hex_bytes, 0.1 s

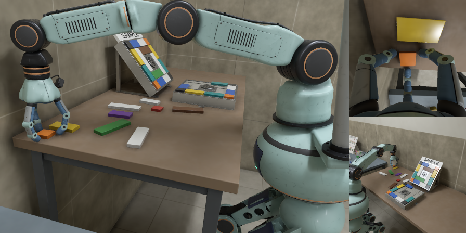R -335 313 649, 1 100 0, 77 -1 -64, 54, tips 0 -36 147, 30 17 147, -30 17 147. Base. Camera 328, 2 36 93, 100 -6 0

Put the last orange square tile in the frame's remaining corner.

8008008008008008009EE800800800800800800800800800800800800
